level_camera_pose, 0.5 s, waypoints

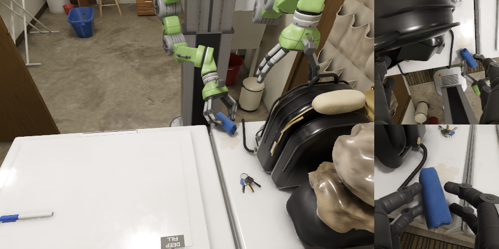R 150 632 645, 30 60 -74, -93 0 -37, 30, tips 18 -28 145, 18 19 144, -18 27 144, -18 -26 145. L 290 395 584, -1 100 -7, -100 0 9, 126, tips 18 74 147, 18 -74 147, -18 -74 147, -18 74 147. Camera 655, 2 71 70, 100 -2 0
R538658411530560426407500463030t500500500i500500500m500500500r500500500 L573599396499600493400500509126t500500500i500500500m500500500r500500500

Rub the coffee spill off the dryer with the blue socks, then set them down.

R536654411530561426407500463015t500512496i499485494m499477493r499524491
